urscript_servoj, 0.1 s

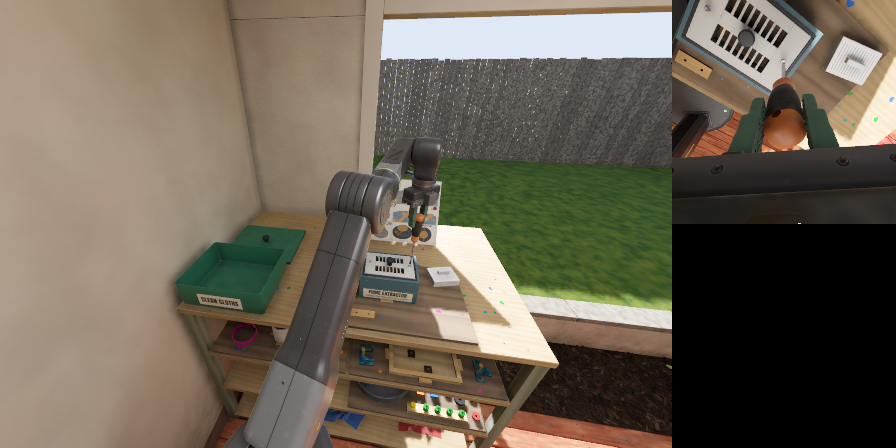R joints 51 57 25 -1 98 -56, 451 -582 1151, -1 -1 -100, 10 -99 1, 33. Torso joints 512. Camera -87 -42 1577, 77 -36 -52, -43 -90 0
servoj([0.8814, 0.9871, 0.4333, -0.0141, 1.7183, -0.9859])
rq_move(178)
set_torso([0.512])

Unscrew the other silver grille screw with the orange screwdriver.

servoj([0.8848, 1.0007, 0.4070, -0.0129, 1.7389, -0.4746])
rq_move(201)
